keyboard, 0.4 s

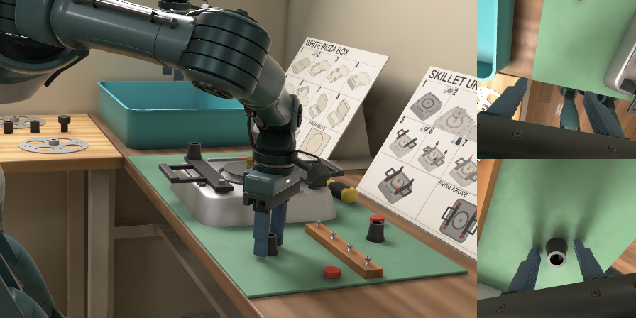R 72 418 1086, 0 100 0, -46 0 -89, 48. L -132 230 1602, 1 100 0, 36 -1 -93, 80. Base. Camera 1241, 1 25 97, 100 -6 0

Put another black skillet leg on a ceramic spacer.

R> d1 f1 x40
